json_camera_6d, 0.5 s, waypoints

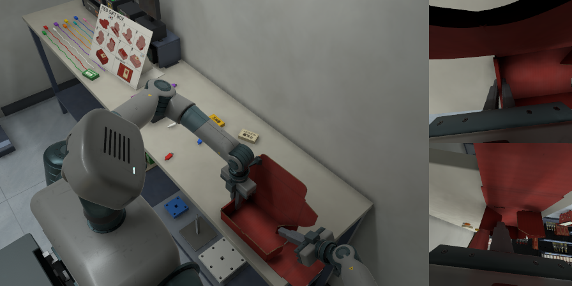R 232 303 1226, -54 -10 83, -77 46 -44, 0. L 79 225 1330, -1 69 73, 66 55 -51, 9. Base. Camera 1988, 1 -69 -73
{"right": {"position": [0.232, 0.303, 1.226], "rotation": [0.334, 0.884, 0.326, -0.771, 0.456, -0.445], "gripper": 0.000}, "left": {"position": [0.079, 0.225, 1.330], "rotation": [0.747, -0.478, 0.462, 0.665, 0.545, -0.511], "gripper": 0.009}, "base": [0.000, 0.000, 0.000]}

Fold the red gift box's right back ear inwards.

{"right": {"position": [0.207, 0.285, 1.195], "rotation": [0.226, 0.937, 0.267, -0.894, 0.308, -0.326], "gripper": 0.000}, "left": {"position": [0.079, 0.226, 1.331], "rotation": [0.747, -0.478, 0.462, 0.664, 0.545, -0.511], "gripper": 0.005}, "base": [0.000, 0.000, 0.000]}
